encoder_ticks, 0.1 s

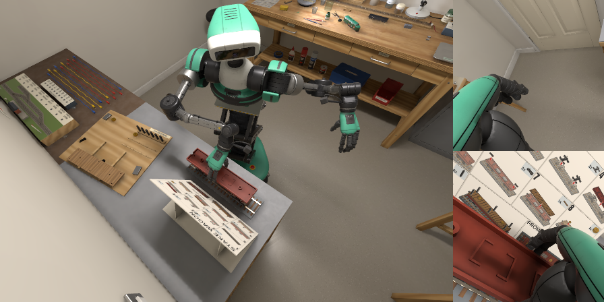R joints 96 5 -82 87 48 -103 94, 532 80 961, 1 -1 -100, 94 -33 1, 74, tips 14 2 125, 23 91 126, 6 91 125, -10 43 56, -22 42 51. L joints 136 138 -85 131 78 -95 12, 240 540 1029, 0 0 -100, -90 -43 1, 96, tips 15 12 123, 21 -106 124, 4 -106 125, -13 -107 122, -28 -104 102. Torso joints 212. Base. Camera 927 305 1826, -50 -23 -84, -34 94 -5
3136,2102,1119,3037,2593,875,3115,74,14,2,125,23,91,126,6,91,125,-10,43,56,-22,42,51,3595,3615,1086,3535,2939,970,2190,96,15,12,123,21,-106,124,4,-106,125,-13,-107,122,-28,-104,102,212,0,0,2048

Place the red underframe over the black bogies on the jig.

3131,2088,1113,3015,2590,891,3119,59,16,32,123,23,76,126,7,77,124,-10,43,56,-21,41,52,3596,3615,1088,3536,2941,968,2191,96,15,12,123,21,-106,124,4,-106,125,-13,-107,122,-28,-104,102,212,0,0,2048
